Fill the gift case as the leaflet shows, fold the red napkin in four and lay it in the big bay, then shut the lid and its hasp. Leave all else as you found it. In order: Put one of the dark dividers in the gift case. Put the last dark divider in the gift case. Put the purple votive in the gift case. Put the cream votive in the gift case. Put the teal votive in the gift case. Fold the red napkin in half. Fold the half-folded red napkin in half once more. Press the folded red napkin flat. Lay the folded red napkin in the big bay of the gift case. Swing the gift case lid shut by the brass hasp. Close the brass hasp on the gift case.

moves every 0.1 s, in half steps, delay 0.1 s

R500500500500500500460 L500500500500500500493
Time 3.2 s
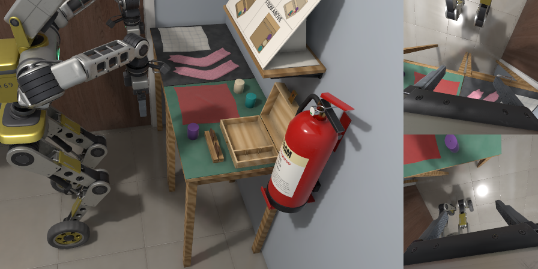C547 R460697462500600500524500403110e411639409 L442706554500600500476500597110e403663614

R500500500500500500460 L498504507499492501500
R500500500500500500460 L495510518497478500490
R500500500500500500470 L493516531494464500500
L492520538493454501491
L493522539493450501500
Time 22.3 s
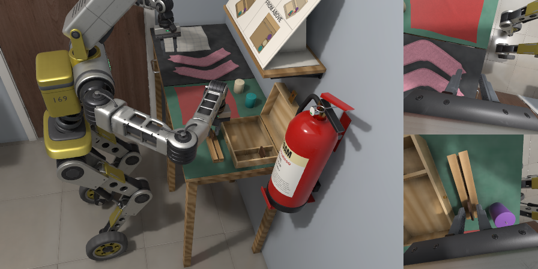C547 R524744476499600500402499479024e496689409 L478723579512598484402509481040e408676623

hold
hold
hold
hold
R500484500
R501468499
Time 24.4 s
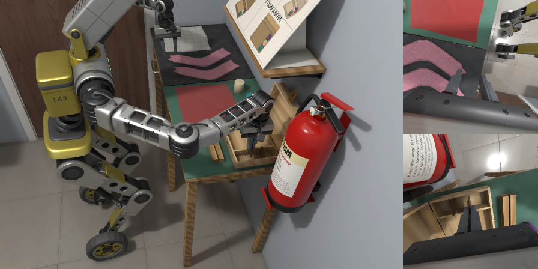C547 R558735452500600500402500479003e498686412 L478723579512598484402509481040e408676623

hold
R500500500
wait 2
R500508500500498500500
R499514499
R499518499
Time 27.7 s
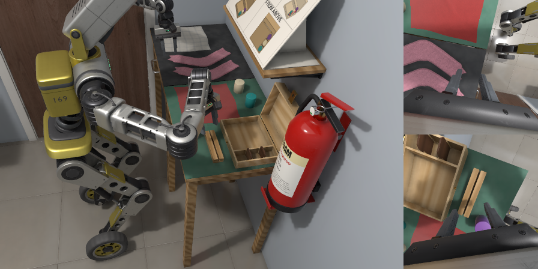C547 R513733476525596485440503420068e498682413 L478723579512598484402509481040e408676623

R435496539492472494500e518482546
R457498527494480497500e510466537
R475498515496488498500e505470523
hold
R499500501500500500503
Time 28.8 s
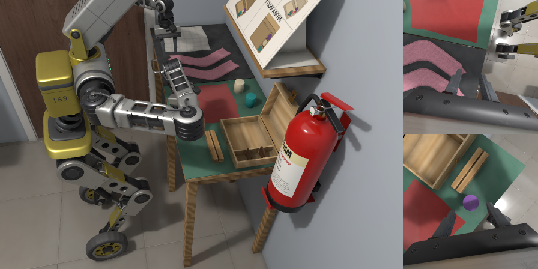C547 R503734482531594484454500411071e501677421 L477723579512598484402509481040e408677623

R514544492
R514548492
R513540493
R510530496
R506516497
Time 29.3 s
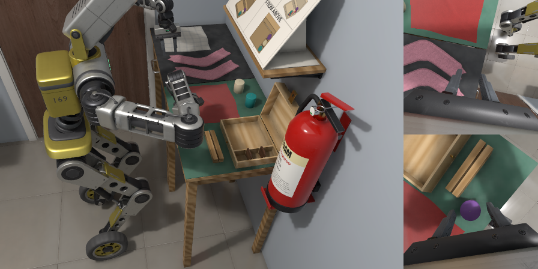C547 R506745481530594484454499411071e500683419 L478723579512598484402509481040e408677623

hold
hold
R500500500500500500460
R500500500500500500460
R500500500500500500460
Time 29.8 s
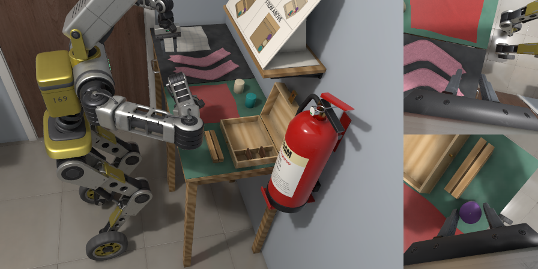C547 R506745481530594484454500411044e500684419 L478723579512598484402509481040e408677623

R500500500500500500490
R500500500500500500490
R500500500500500500490
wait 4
R499484501
R496464501
R494444503
R499432501
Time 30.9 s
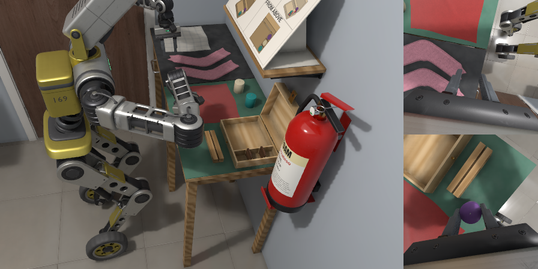C547 R505736481530594484454500411044e500680419 L478723579512598484402509481040e408677623

R521436494500492500500
R549450485500486500500
R574474474500480500500
R594492469500476500500
R600502466500474500500
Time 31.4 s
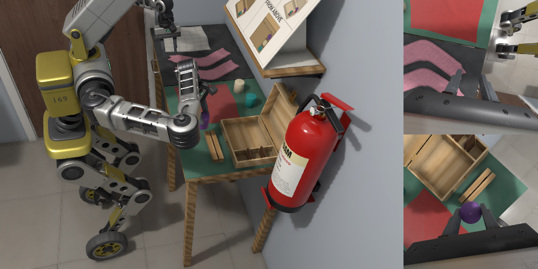C547 R521727476531594489467500406044e496677411 L478723579512598484402509481040e408677623

R600502466500472500500e484506468
R599500465500472497500e487500477
R600500464500472497500
R600502466500472500500
R600502466500472500500
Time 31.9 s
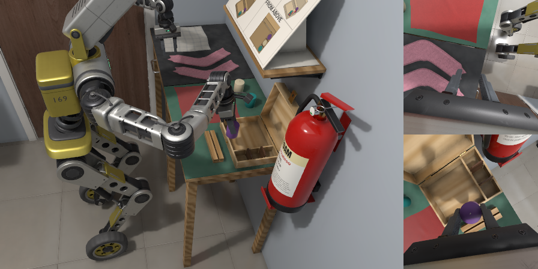C547 R548727467533594498493500400044e494679406 L478723579512598484402509481040e408676623

R599502468500472497500
R599502468500474497500
R593500470500476497500
R580500474501478499500
R557500482500484500500
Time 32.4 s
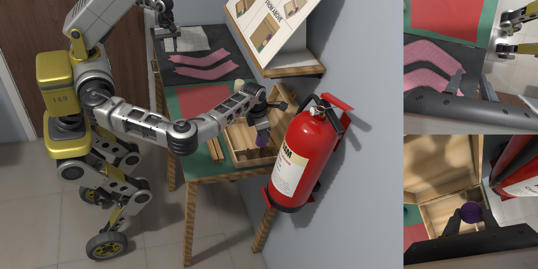C547 R574728458533594506517501401044e497681412 L478723579512598484402509481040e408676623

R536500491499490499500
R517500498
R506500500500498500500
hold
hold
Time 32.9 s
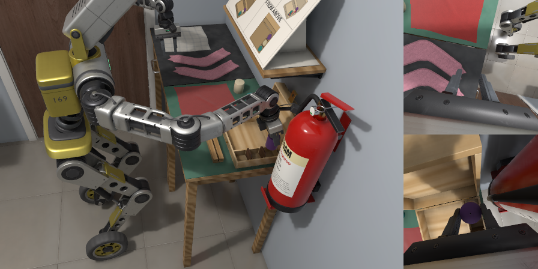C547 R579728456533594507522500402044e499681415 L478723579512598484402509481040e408676623

R499512501501500499500
R499522501
R500526500
R500528500
R500530500499500499500
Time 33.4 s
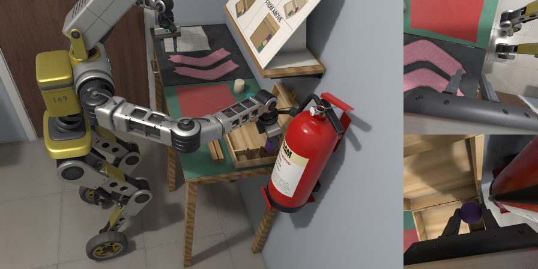C547 R579734457533594508522500402044e499683415 L478723579512598484402509481040e408676623

R500530500
R500530500
R500532500
R500530500
R499526501
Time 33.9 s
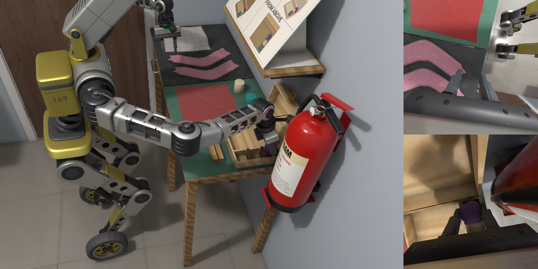C547 R579743457534594507522500402044e499687415 L478723579512598484402509481040e408676623

R500514500
hold
hold
R500504500500500500516
hold
hold
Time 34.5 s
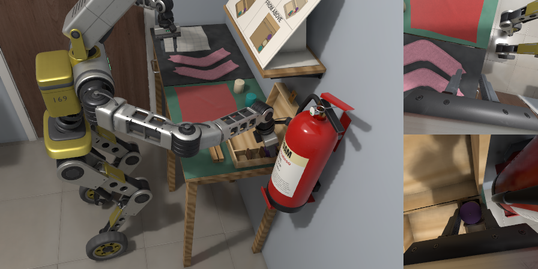C547 R579744457534594507522500402060e499688415 L478723579512598484402509481040e408676623

hold
R497490500
R493476498
R490460504500500500506
R485446519501498499500
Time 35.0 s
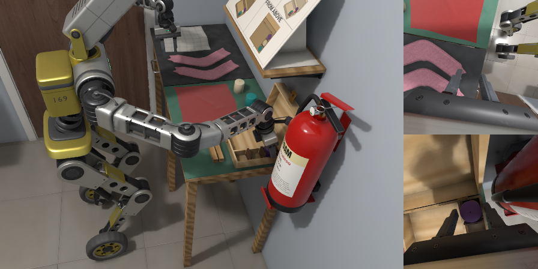C547 R577739457534594507522500402066e498686413 L478723579512598484402509481040e408676623

R479454545502494496500
R475478576503492492500
R474496598503490492500e512490527
R475502605503490492500
R474500604505490490500
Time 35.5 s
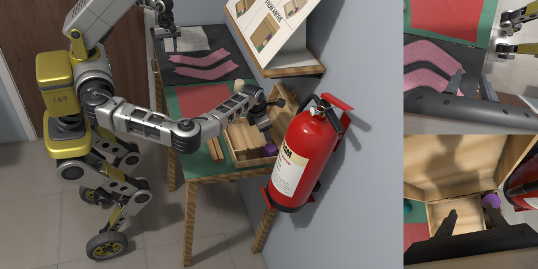C547 R571733478540591512529500404066e500682418 L478723579512598484402509481040e408677623

R473502602505488490500
R474502604505488490503
R474502604505490490500
R474502604505490490500
R474500604505488490500
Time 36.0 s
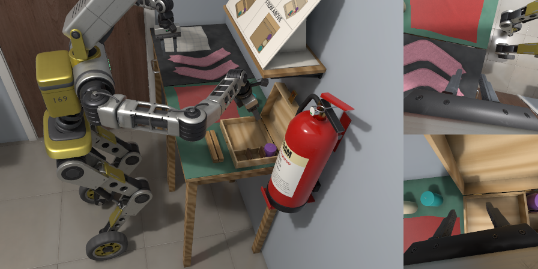C547 R563733507546586520539501408069e504683432 L478723579512598484402509481040e408676623

R474500604505488490500
R473500602505490490500
R473502602505490490500
R474500604506488489500
R476500600505488490500
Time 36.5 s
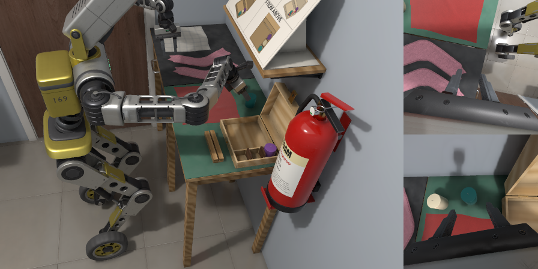C547 R556733535552580529548501413069e505685451 L478723579512598484402509481040e408676623

R476500591503490492500
R481500573504494493500
R487500548503496494500
R494500525502496496500
hold
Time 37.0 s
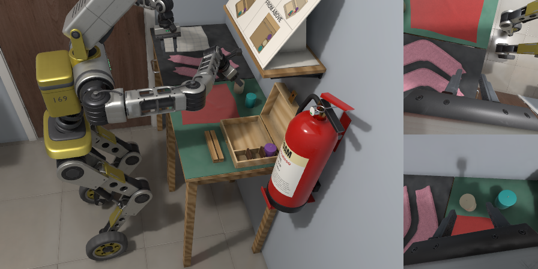C547 R551734552554577534554500416069e503686464 L478723579512598484402509481040e408676623

R499500501
hold
hold
R510512505
R519524512
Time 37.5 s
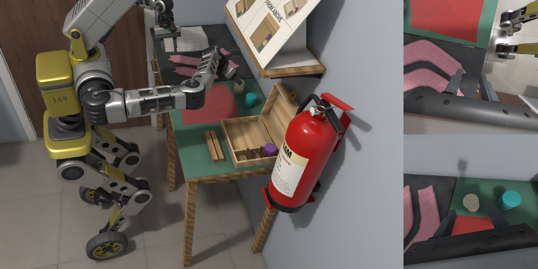C547 R552734553554576535554500416069e502686465 L477723579512598484402509481040e408677623

R525536515
R528538515
R525534515
R517524512500500500500
R508512506
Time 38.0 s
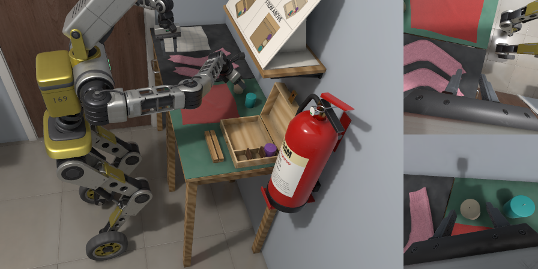C547 R558743557554577535554500416069e499692472 L478723579512598484402509481040e408677623

hold
R500500500
R500500500500500500460
R500500500500500500460
R499500501500500500460
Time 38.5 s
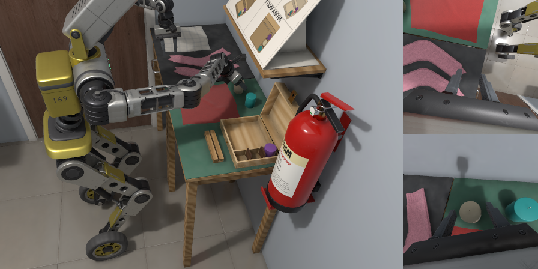C547 R559744557554577535554500416044e499692473 L478723579512598484402509481040e408677623

R500500500500500500460
R500500500500500500490
R500500500500500500490
R500500500500500500490
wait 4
R499484499
R496464498
R496444496
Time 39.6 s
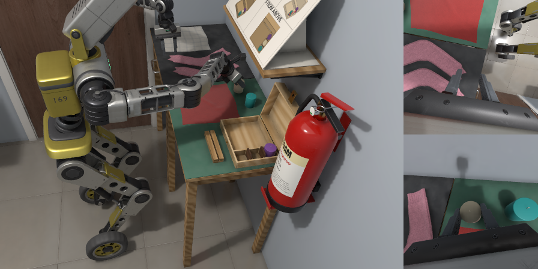C547 R558739557554577535554500416043e500690472 L478723579512598484402509481040e408677623

R496434490
R498436469500504500500
R499448446500506500500
R504472419501508501500
R507492400501510501500
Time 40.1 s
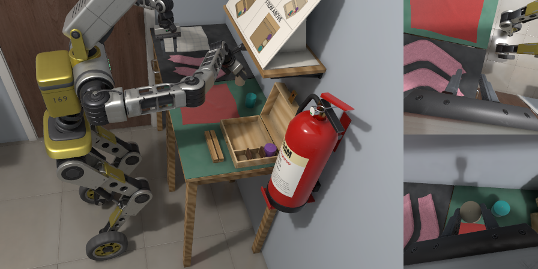C547 R558726543556576532550501413043e503682459 L478723579512598484402509481040e408677623

R510502391499510501500
R510504391499510501500
R509504393500512500500
R510502391500512500500
R510502391499510501500
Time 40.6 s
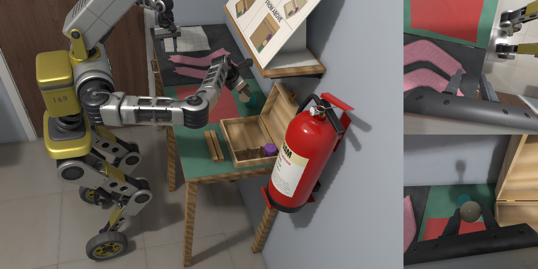C547 R561726516558576527541500409043e504681433 L478723579512598484402509481040e408677623

R509502393499510501500
R508502394500510500500
R510502394500512500500
R510502394500512500500
R508502394500510500500
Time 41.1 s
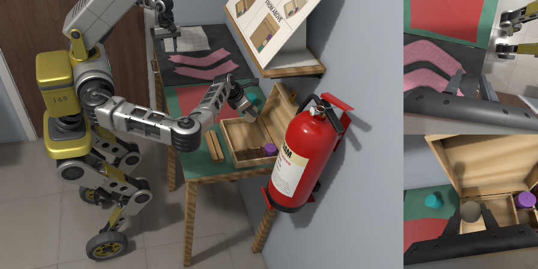C547 R563727486561577521532500405043e497682411 L478723579512598484402509481040e408677623

R509500393500510500500
R509500396499510501500
R507500403499510501500
R507500414500510500500
R506500437
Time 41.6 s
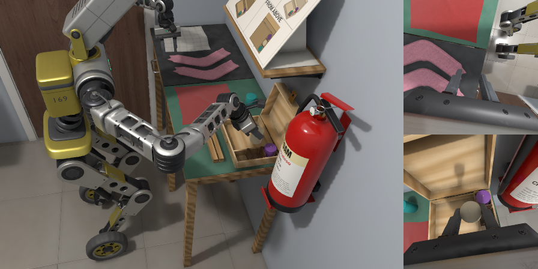C547 R566727459562577515523500403043e486684395 L478723579512598484402509481040e408677623

R504500461500504500500
R502500482
hold
hold
R500510503499500499500
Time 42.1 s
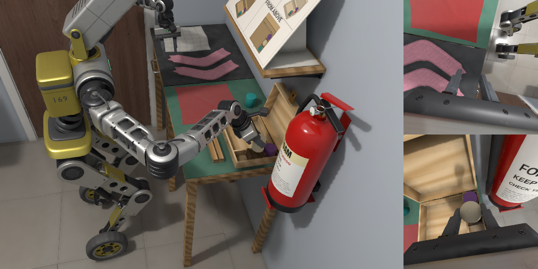C547 R566727454562577514521501402043e483684392 L478723579512598484402509481040e408677623

R500520503
R499528501
R500528500e500502500
R500528500e501502501
R500530500e501504501
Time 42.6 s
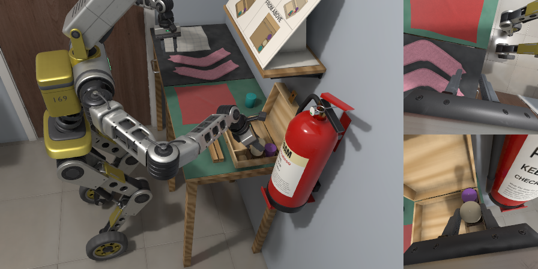C547 R566735454563577514521500402043e484685393 L478723579512598484402509481040e408676623

R500532500
R500532500
R500528500
R500524500
R500514500
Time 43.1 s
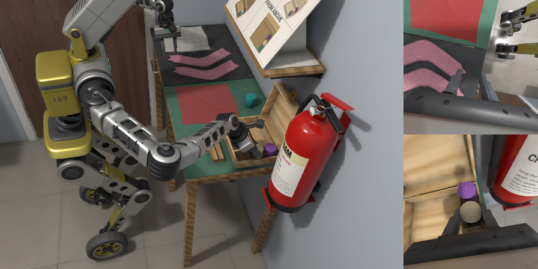C547 R566742454563577514521500402043e484687393 L478723579512598484402509481040e408676623

hold
hold
R497502500500500500517
hold
hold
hold
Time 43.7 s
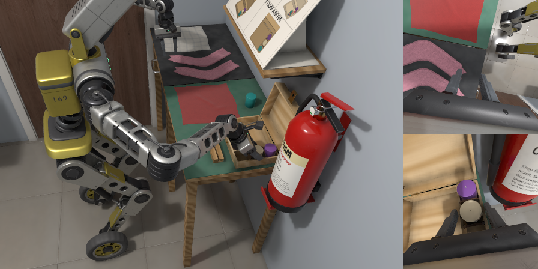C547 R566743454563576514521500402060e484688393 L478723579512598484402509481040e408676623

R500492500
R496476498
R493460507500498500506
R489446521499496501500
R491456549498494504500
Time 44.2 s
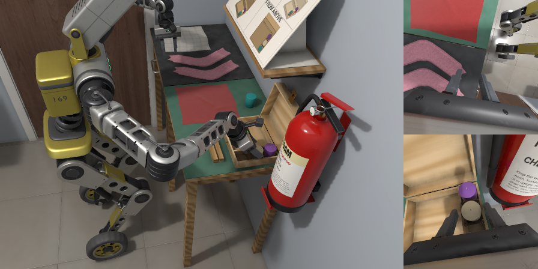C547 R565736455563577514522500403066e484686393 L478723579512598484402509481040e408676623

R496478581498490504500
R501496600497486506500
R501502606498486507500e550490571
R499502608498486507500
R499500608497486506500
